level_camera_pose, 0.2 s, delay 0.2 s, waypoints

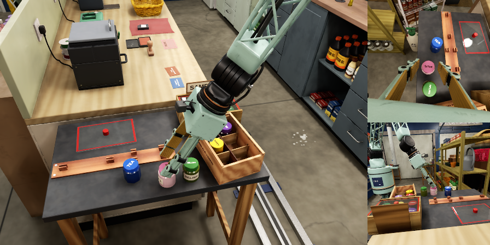R -45 640 579, -50 87 -5, -8 0 100, 68. Base. Camera 740, 0 64 76, 100 0 0
R489660395450587495492500600068 B500500500

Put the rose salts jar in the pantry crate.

R488664395451587496493500600068
